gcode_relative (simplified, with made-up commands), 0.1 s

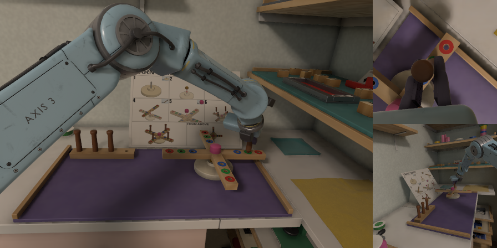R 557 -563 112, 48 -36 -80, -62 -79 -2, 15. Camera -78 -294 418, 92 -9 -38, -8 -100 5

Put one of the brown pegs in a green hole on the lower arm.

G91 G1 X-0.1 Y-0.1 Z-2.8 A0.0 B0.0 C0.0 S6.0
